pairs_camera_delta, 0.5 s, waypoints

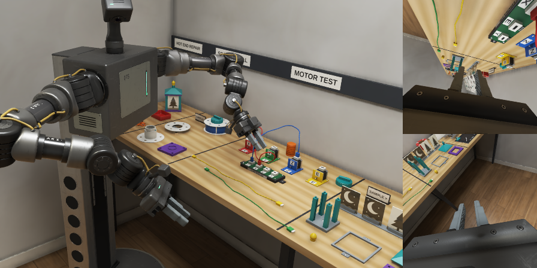R -47 224 1078, 74 65 17, -12 37 -92, 22. L 237 50 1604, 53 82 -22, 68 -26 68, 26. Base. Camera 1615, 3 -92 -38

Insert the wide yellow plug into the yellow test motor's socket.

R: position x=-3 y=+1 z=-2 rotation rx=+0.1 ry=+0.0 rz=-0.1 | L: position x=-1 y=+1 z=-3 rotation rx=+0.1 ry=+0.0 rz=+0.0 | base forward=+0 left=+0 turn_left=-7.6
